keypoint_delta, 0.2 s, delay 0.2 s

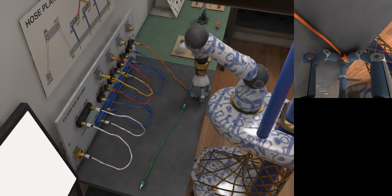R 277 1218 1150, 4 96 -29, 89 -17 -42, 27, tips 0 -21 132, 19 11 132, -19 11 133. Base. Camera 2029, -1 72 69, 100 1 0

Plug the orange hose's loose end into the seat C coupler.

R500508500496502502504500498i501500500m500500500 B500500500
